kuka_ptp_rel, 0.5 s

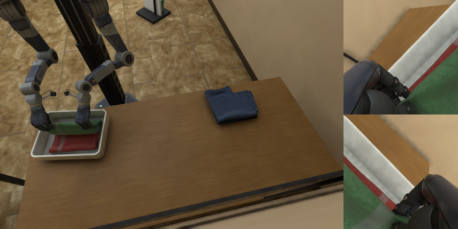R joints -19 5 14 90 4 -51 -9, 520 -140 137, 14 0 -99, 97 20 14, 4, tips 11 32 125, 21 50 126, 3 52 127, -13 48 122, -28 49 110. L joints 39 22 -77 87 -3 -53 32, 521 66 137, 14 0 -99, -97 21 -13, 3, tips 22 -35 125, 25 -54 127, 3 -50 126, -13 -48 122, -28 -49 109. Torso joints 759. Base. Camera 1020 556 1079, -50 1 -86, 4 100 -1

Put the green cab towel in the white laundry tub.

R: PTP_REL {A1 2.07, A2 7.20, A3 0.55, A4 -14.02, A5 1.05, A6 6.54, A7 -3.97}
R: GRIP(0.0)
L: PTP_REL {A1 -10.03, A2 6.52, A3 4.98, A4 -13.80, A5 3.10, A6 7.59, A7 4.22}
L: GRIP(0.0)
